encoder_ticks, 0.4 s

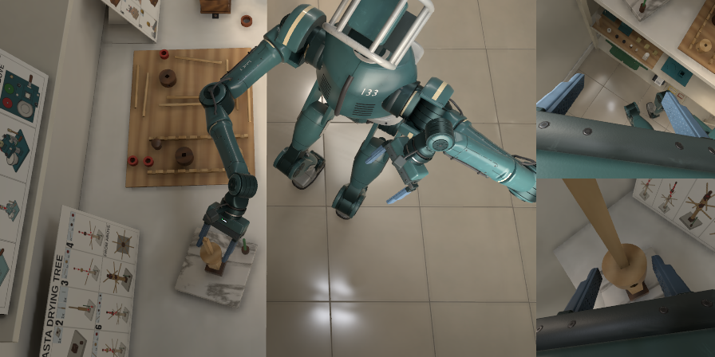R joints 82 15 -72 73 -141 71 54, 695 -51 204, 77 6 -64, 7 -100 0, 71. L joints 133 75 -81 135 -64 89 -144, 313 219 337, 46 -27 -85, -52 -85 -1, 110. Torso joints 354. Base. Camera 882 251 1614, -29 -20 -94, -58 81 1
2984,2223,1229,2882,438,2854,2658,71,3557,2905,1123,3588,1321,3061,405,110,354,0,0,2048

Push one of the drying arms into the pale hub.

3002,2324,1263,3088,490,2974,2687,31,3557,2903,1123,3588,1321,3061,405,110,354,0,0,2048
